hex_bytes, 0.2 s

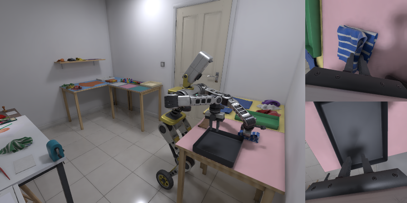R 402 517 872, 6 100 -5, 77 -8 -64, 30. L 715 639 985, 37 81 45, -52 59 -62, 15. Base. Camera 1429, -1 34 94, 100 2 0

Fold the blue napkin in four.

800800800800800800BA98027D8801800800800D4F800800800
